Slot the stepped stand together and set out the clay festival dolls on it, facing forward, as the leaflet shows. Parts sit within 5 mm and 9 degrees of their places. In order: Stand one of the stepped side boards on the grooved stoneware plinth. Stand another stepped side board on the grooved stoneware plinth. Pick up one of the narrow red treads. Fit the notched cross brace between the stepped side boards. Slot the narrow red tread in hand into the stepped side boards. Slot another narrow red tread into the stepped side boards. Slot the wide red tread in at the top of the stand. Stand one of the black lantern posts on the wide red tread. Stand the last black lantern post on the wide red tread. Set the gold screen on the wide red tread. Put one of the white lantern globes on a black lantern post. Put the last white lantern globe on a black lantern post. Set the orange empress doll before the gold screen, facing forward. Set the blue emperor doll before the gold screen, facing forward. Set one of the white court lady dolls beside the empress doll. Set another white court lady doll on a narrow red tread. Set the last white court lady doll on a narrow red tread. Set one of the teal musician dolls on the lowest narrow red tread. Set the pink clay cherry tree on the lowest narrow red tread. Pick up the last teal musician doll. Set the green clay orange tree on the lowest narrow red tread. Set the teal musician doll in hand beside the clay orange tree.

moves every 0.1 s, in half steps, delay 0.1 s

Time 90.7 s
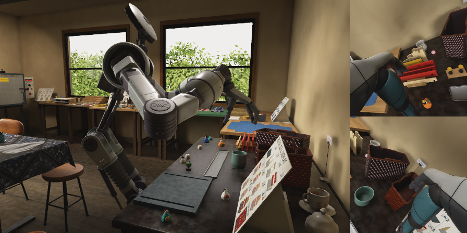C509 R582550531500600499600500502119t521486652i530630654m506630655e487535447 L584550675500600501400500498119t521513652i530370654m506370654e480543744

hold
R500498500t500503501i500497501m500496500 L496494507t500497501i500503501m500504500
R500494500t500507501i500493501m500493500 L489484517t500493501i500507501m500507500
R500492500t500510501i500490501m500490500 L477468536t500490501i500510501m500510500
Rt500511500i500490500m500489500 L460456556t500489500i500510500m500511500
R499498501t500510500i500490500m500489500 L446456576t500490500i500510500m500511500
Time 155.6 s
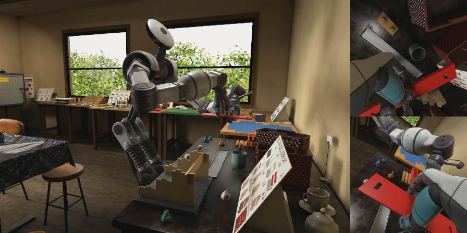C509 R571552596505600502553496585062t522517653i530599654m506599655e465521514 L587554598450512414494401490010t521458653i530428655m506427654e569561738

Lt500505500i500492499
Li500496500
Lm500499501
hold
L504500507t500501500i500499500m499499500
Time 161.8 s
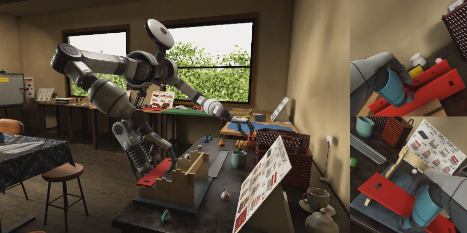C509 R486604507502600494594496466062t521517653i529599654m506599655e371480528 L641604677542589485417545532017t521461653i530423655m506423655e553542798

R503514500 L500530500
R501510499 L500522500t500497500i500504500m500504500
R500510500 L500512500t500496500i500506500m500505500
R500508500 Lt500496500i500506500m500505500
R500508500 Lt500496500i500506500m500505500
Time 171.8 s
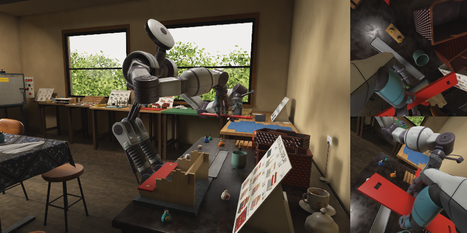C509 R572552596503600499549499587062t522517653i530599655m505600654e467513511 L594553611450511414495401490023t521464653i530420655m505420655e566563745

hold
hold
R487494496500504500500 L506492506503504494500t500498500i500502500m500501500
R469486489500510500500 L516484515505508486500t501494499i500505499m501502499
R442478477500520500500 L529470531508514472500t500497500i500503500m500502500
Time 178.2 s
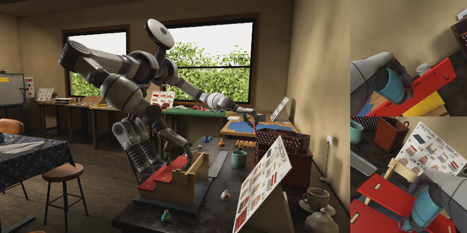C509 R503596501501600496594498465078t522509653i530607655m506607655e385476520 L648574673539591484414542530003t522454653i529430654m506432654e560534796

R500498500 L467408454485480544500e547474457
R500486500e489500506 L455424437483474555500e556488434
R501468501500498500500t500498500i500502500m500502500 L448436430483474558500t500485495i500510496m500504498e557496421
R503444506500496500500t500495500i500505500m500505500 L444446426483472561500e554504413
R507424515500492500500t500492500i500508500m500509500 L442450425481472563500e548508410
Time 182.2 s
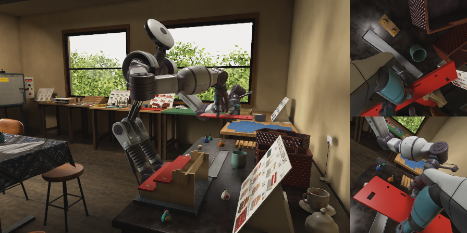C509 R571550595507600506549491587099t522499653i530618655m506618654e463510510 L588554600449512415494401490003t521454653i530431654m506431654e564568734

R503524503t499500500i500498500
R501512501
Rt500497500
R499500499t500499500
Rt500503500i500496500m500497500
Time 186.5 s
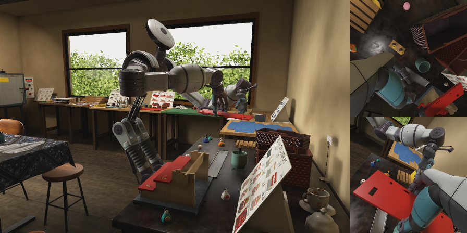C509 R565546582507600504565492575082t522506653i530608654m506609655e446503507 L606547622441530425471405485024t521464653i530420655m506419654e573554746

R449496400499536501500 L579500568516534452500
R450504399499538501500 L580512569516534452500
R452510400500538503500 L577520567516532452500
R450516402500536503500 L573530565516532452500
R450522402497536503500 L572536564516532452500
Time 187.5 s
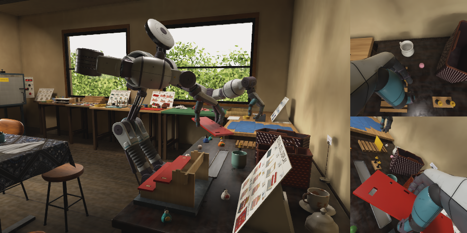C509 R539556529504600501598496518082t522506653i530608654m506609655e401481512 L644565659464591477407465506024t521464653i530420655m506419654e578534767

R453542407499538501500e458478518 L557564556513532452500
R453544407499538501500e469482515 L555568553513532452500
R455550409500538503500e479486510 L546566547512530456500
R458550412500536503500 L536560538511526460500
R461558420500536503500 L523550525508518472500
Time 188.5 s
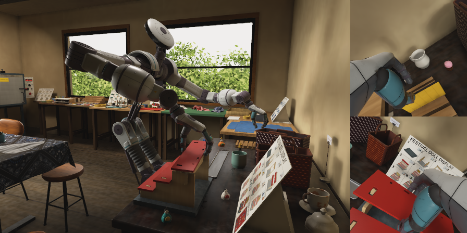C509 R522578493502600500594498465082t522506653i530608654m506609655e393477515 L661585675506600498407507536024t521464653i530420655m506419654e569537782

R501500501
hold
R501500501499500501500
R501504501494502503500
R501508501490502504500
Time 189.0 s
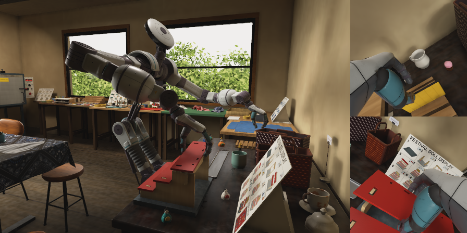C509 R522578493501600498594499465082t521506653i530608654m506609655e394477515 L661585675506600497407507535024t521464653i530420655m506419654e569537782

R500510503489500506500
R500510503490500504500
R501512501
R500514500 L500500500
R500514500499500501500
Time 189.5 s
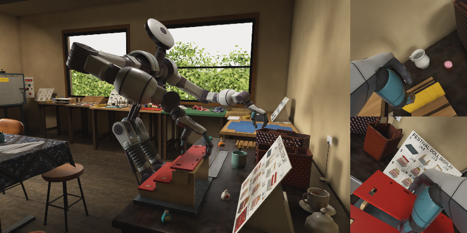C509 R522582493498600492593499464082t521506653i530608654m506609655e395478514 L661585675506600497407507535024t521464653i530420655m506419654e569537782

R500512500
R501510501
R500508500
R500508500
R500508500
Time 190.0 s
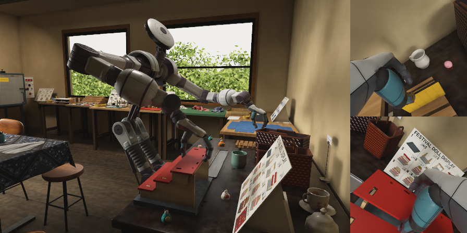C509 R522584493497600492594499465082t521506653i530608654m506609655e396479514 L661585675506600497407507535024t521464653i530420655m506419654e569537782

R500506500
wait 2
Rt500513500i500491500m500496499
Rt500504500i500497500m500498500
Rt500499500i500501500m500501500
hold
Ri500501500m500501500
Rt500499500i500501500m500501500
Rt500498500i500503500m500503500
Rt500494500i500507500m500506500
Rm500506500
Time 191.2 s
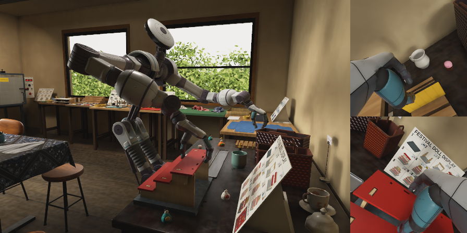C509 R522585493497600492594499465089t521503653i530612654m506612655e397480514 L661585675506600497407507535024t521464653i530420655m506419654e569537782

hold
Rt501500500
hold
R500498500
R500488500
R500474503
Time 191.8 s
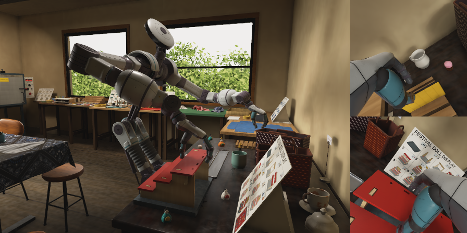C509 R522584493497600492594499465098t522499653i530617654m506617655e396479514 L661585675506600497407507535024t521464653i530420655m506419654e569537782

R501454504
R501440504
R500446503
R500462503
R501482501
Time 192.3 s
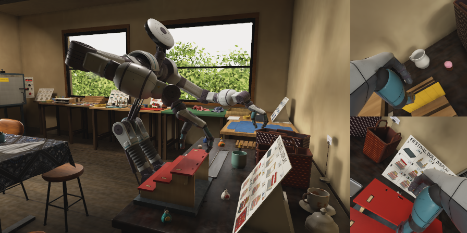C509 R522572495498600491594499465098t522499653i530617654m506617655e393476516 L661585675506600497407507535024t521464653i530420655m506419654e569537782

hold
hold
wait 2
Rt500499500i499502500m500493499
Rt499495500i496506500m500471490
Rt500491500i494509500m501446466
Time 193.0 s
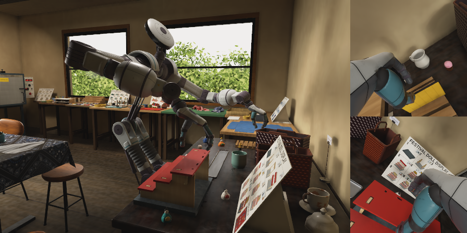C509 R522572494497600492594499465097t522498653i529618654m506612654e393475516 L661585675506600497407507535024t521464653i530420655m506419654e569537782

Rt500489499i493508499m502449448
Ri497506499m499470455
Rm501489472
Ri498502499m501498490
Rm501500495
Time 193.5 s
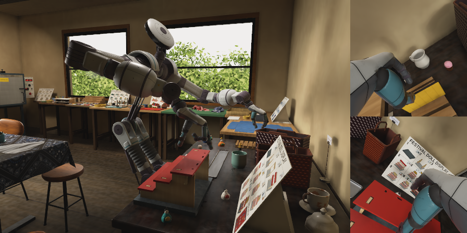C509 R522572494497600492594499465085t521486652i523628654m508554596e393475516 L661585675506600497407507535024t521464653i530420655m506419654e569537782

R501498501t500501500i498498500
R509492511t500505501i499495501
R520484528501500499500t500508501i500492501
R538474553t500510501i500494500
R552468573501500499500t500510501i500494499
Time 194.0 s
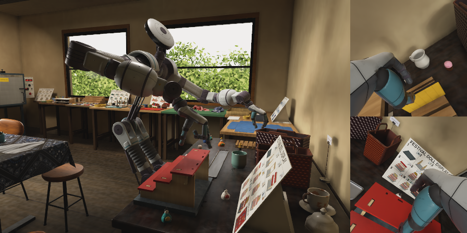C509 R526569500498600492593499465070t521495653i522614657m509555593e394477515 L661585675506600497407507535024t521464653i530420655m506419654e569537782

R562474588t500510500i500498498
R567484592501500499500t500511500
R568494594t500511500i500498499
R567500592501500499500t500510500i500494500
R567506595501498499500t500511500i500491500
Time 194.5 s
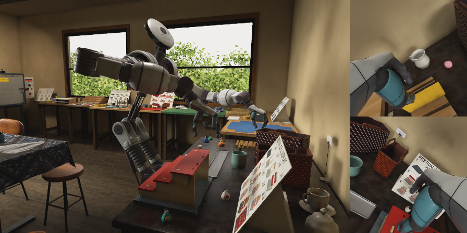C509 R541565522499600493593498464053t521509653i522610655m509555593e409487510 L661585675506600497407507535024t521464653i530420655m506419654e569537782

R567510595t500510500i500490500
R567514595500500497500t500509500i500490500e590554484
R565518594t500509500i500490500e597550489
R567518592501500499500t500509500i500490500
R567520592501498499500t500508500i501489500
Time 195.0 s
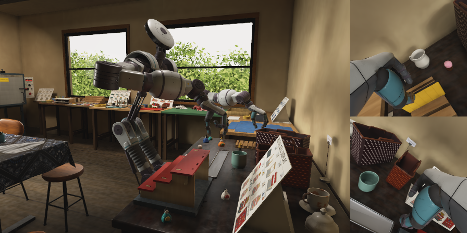C509 R558568546501600494593497464031t521524653i522595655m509555593e433502507 L661585675506600498407507535024t521464653i530420655m506419654e569537782

R565526594t500502500i501494500
R564528592500500497500t500503500i501495500
R564528592503500497500t500502499i500496499e605556521
R565530591t501507498i501491498m500499497e604554525
R565532591500500497500t500499500i500499500m500499500e604556534
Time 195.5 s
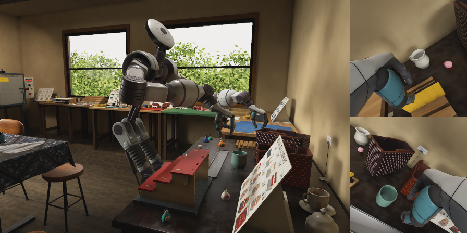C509 R577575573502600496594496465017t522532653i523583654m509555592e460517511 L661585675506600498407507535024t521464653i530420655m506419654e569537782

R562536591500500497500t500499501i500502501m500500501e600558541
R564536589i499504501e596554545
R562540588500500497500e591552549
R562542588501500496500e586550552
R559548585e579550557
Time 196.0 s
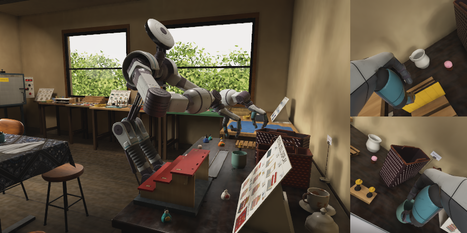C509 R593586596504600497593495465019t521531654i522585655m509554593e485531524 L661585675506600498407507535024t521464653i530420655m506419654e569537782

R557552583e573550560
R552552576500498497500e563544558
R539546557e545534546
R526530536501500496500e527522529
R512514514e510512513
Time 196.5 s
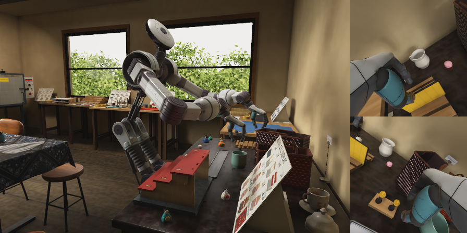C509 R604597613505600497594495465019t522531654i522585655m509554593e500541537 L661585675506600497407507535024t521464653i530420655m506419654e569537782

R501506504501500499500
hold
hold
R508514500
R517530500t500503500i501497500
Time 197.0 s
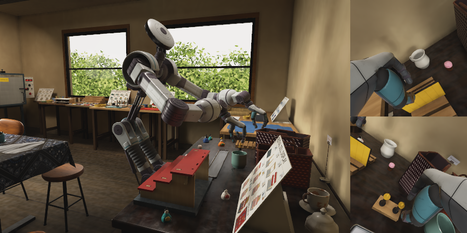C509 R605598614506600498594494465019t522531654i522585655m509554593e500542538 L661585675506600497407507535024t521464653i530420655m506419654e569537782

R520546500t500505499i501496499m500500499
R514550500t500503500i500498500
R507546501e499514510
R501536499
R500520500m500500501
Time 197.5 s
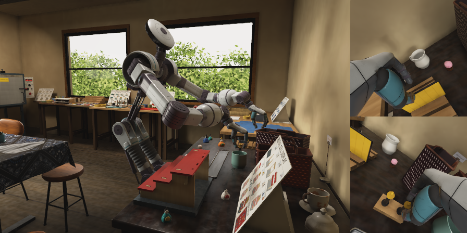C509 R609610614506600498594494465014t522534654i523583655m509554592e501546541 L661585675506600497407507535024t521464653i530420655m506419654e569537782

hold
hold
Rt500503500i501497500
R500502500t500506500i501494500
hold
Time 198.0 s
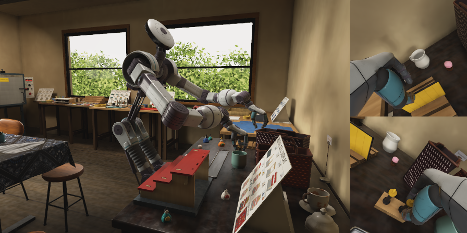C509 R609611614506600498594494465011t522536654i524580655m509554593e500547541 L661585675506600497407507535024t521464653i530420655m506419654e569537782

Rt500502500
Rt500504499i500496499m500500499
Rt500502500i500498500m500500499
Rt500502499i500498499
Rt500505499i501495499m500500497
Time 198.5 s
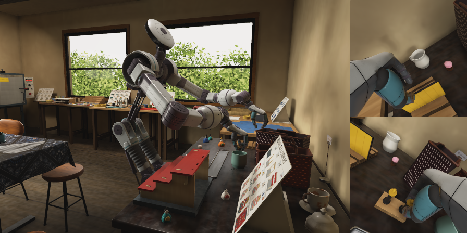C509 R609611614506600498594494465003t522541653i524575655m509554592e500547541 L661585675506600497407507535024t521464653i530420655m506419654e569537782

Rt499502500i500498500m500500501
Rt499503501i500498501
Rt500501500i500501500m500500501
Rt501504498i501496498m500500496
Rt501505498
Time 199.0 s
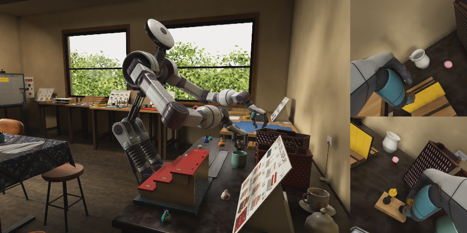C509 R609611614506600498594494465000t521544653i524573654m509555592e500547541 L661585675506600497407507535024t521464653i530420655m506419654e569537782

Rt501506498i501493498m500500496
Rm500500496
Rm500500496
Ri501495499m500500496
Rm500500496
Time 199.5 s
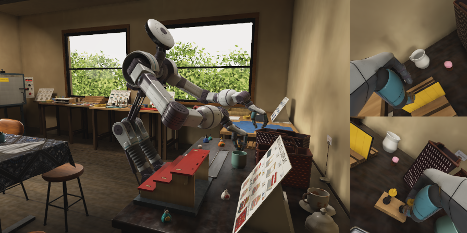C509 R609611614506600498594494465000t522544653i524572654m509555585e500547541 L661585675506600497407507535024t521464653i530420655m506419654e569537782

R499488499
R496474493m500500496
R483460475
R467452457e467466457
R454444439m500501498e450456443
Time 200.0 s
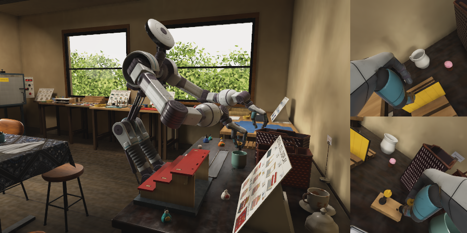C509 R605604610506600498593493465000t522544653i525572654m509555580e497543536 L661585675506600497407507535024t521464653i530420655m506419654e569537782

R446440426e437452439
R442442419e427452438
R441444418e421448440
R439448419e417448445
R439450416e413444449
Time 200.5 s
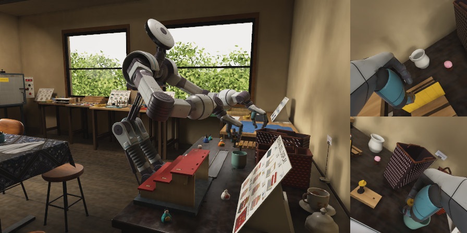C509 R591589589507600498593493465000t522544653i525572654m509556578e477530520 L661585675506600497407507535024t521464653i530420655m506419654e569537782

R438454415e409444453
R438454415e409438459
R438456415
R439458413
R436462413
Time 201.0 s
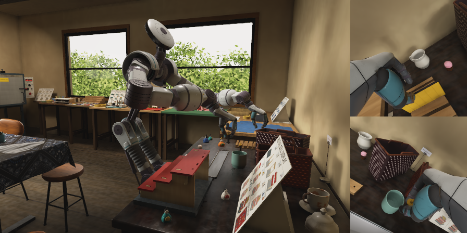C509 R573576565506600498594493465000t522544653i525572654m509556578e452515510 L661585675506600497407507535024t521464653i530420655m506419654e569537782

R435464415
R435464412
R436468411
R436472411t502506499
R435476412
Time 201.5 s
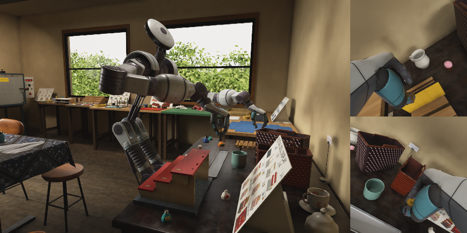C509 R558568544506600498594493465000t522544653i525572654m509556578e425499507 L661585675506600497407507535024t521464653i530420655m506419654e569537782

R433480411
R433482408
R433490408
R433498408
R435514412
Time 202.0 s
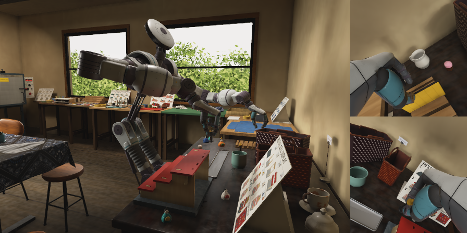C509 R541565520506600498594494465000t523544653i525572654m509556578e403484511 L661585675506600497407507535024t521464653i530420655m506419654e569537782

R441524418e451470519
R455526437
R472520459
R486514483
hold
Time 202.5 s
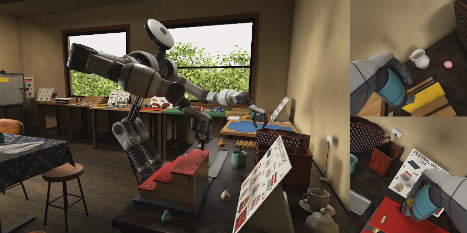C509 R531570506506600498594494465000t523544653i525572654m509556578e395478514 L661585675506600497407507535024t521464653i530420655m506419654e569537782

hold
hold
R507502504499500501500
R514506508
R519508512497500500500
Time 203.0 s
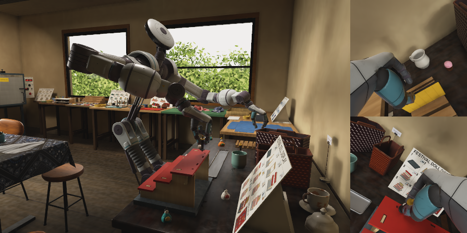C509 R532571507505600497594494465000t523544653i525572654m509556578e397480514 L661585675506600497407507535024t521464653i530420655m506419654e569537782

R519508512497500500500
R511506508
R503506503
R500506500
R501506499
